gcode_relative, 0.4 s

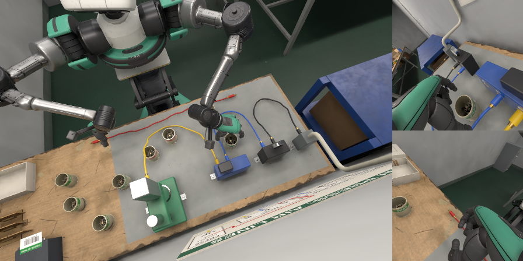R 411 -250 920, 29 -27 -92, -88 -46 -14, 14, tips 17 27 106, 17 67 108, 7 44 74, -10 40 66, -22 39 60. L 580 250 897, 4 1 -100, -26 -97 -2, 55, tips 15 1 124, 15 -94 126, 7 -44 74, -10 -40 66, -22 -39 59. Base. Camera 804 84 1609, -39 6 -92, 34 94 -8

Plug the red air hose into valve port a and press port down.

T1 G91 G1 X-54.4 Y-37.5 Z-54.9 A-0.6 B5.9 C-19.5 S14.0
T2 G91 G1 X-1.1 Y7.0 Z-24.3 A-0.4 B1.9 C-0.7 S54.9
